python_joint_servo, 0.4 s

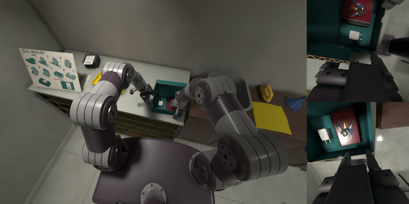R joints -18 8 73 75 -11 16 29, 403 -86 938, 16 0 -99, -2 -100 0, 48. L joints -1 27 62 58 40 40 -122, 464 90 937, -1 -41 -91, -100 1 0, 86. Torso joints 816. Base. Head 9 59. Camera 2 10 1677, 51 8 -85, 15 -99 0
right.servo_j([-0.322, 0.131, 1.274, 1.305, -0.185, 0.287, 0.511])
right.gripper.move(0.048)
left.servo_j([-0.016, 0.478, 1.083, 1.007, 0.697, 0.702, -2.138])
left.gripper.move(0.086)
torso.move(0.816)
base.move(0.000, 0.000, 0.000)
head.move(0.152, 1.028)

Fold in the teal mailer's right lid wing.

right.servo_j([-0.183, 0.066, 1.206, 1.389, -0.087, 0.334, 0.259])
left.servo_j([-0.028, 0.498, 1.091, 0.996, 0.700, 0.672, -2.139])
torso.move(0.814)
